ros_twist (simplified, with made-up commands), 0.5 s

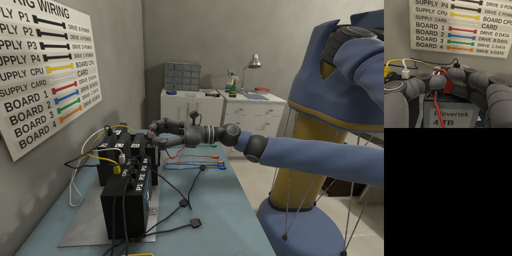R 283 -988 981, -2 -100 -2, -100 2 5, 4, tips 0 -15 158, 15 8 160, -15 16 161. Base. Camera 787 -902 1231, -91 9 -41, 7 100 7

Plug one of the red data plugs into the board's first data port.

twist: {linear: {x: 0.000, y: 0.000, z: -0.009}, angular: {x: 0.00, y: 0.00, z: 0.00}}
gripper: {position: 0.000}
thumb: {thumb_x: 0.000, thumb_y: 0.002, thumb_z: -0.002}
index: {index_x: 0.000, index_y: -0.003, index_z: -0.002}
middle: {middle_x: 0.000, middle_y: 0.000, middle_z: -0.002}
cmd_vel: {linear: {x: 0.000, y: 0.000}, angular: {z: 0.000}}
